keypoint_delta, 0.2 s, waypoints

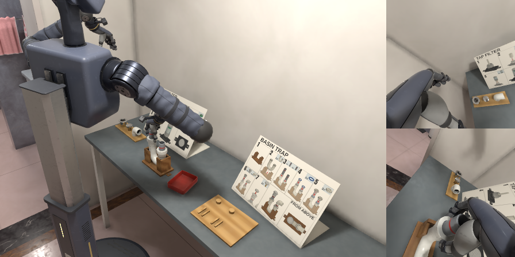R -188 836 1357, -1 100 0, -52 -1 85, 47, tips 15 14 124, 24 77 126, 6 76 125, -10 43 56, -22 42 51. L -439 455 1598, 0 100 0, -48 0 -88, 96, tips 15 12 123, 21 -106 124, 4 -106 125, -13 -107 122, -28 -104 102. Base. Camera 1001, 2 50 87, 100 -3 0

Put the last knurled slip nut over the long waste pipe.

R501501501486499507517501489t502518497i499491499m500490497r500500500l501500500 L500500501 B500500500
